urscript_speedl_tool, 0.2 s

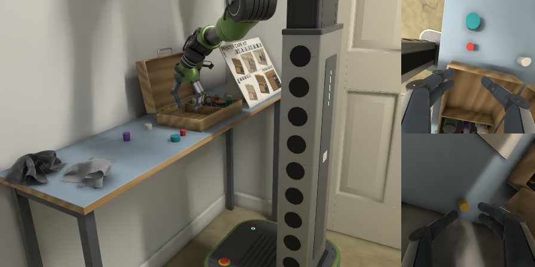R -48 386 1770, -13 97 -20, 3 -20 -98, 35, tips 0 -27 145, 12 26 146, -12 26 147. L -61 344 1304, 1 100 0, -91 0 41, 48, tips 0 33 146, 12 -32 147, -12 -32 146. Base. Camera 443, -1 33 94, 100 4 0

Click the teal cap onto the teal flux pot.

speedl(in_tool([0.000, 0.000, 0.000, 0.00, 0.00, 0.00]), a=5) # right
rq_move(184) # right
set_thumb([0.000, 0.000, 0.000]) # right
set_index([0.000, 0.000, 0.000]) # right
set_middle([0.000, 0.000, 0.000]) # right
speedl(in_tool([0.185, 0.010, 0.018, 0.00, 0.02, -0.44]), a=5) # left
rq_move(159) # left
set_thumb([0.000, 0.000, 0.000]) # left
set_index([0.000, 0.000, 0.000]) # left
set_middle([0.000, 0.000, 0.000]) # left
set_base([0.000, 0.000, 0.00])
